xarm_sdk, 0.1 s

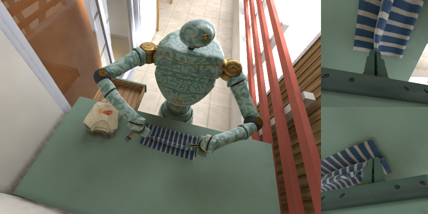R 462 -160 863, -17 7 -98, -26 -96 -2, 2. L 463 168 858, -20 -14 -97, -98 0 20, 3. Base. Camera 886 12 1811, -57 -11 -82, -25 97 5
right.set_servo_cartesian([461.6, -160.1, 863.2, -178.7, 10.4, -15.0])
right.set_gripper_position(13)
left.set_servo_cartesian([462.7, 167.7, 858.2, 168.3, -8.0, -88.5])
left.set_gripper_position(21)
base.move(0.0, 0.0, 0.0)

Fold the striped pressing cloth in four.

right.set_servo_cartesian([463.1, -160.5, 861.6, -178.7, 10.9, -15.0])
right.set_gripper_position(0)
left.set_servo_cartesian([465.3, 167.1, 856.6, 167.1, -8.2, -88.3])
left.set_gripper_position(23)
base.move(0.0, 0.1, 0.0)
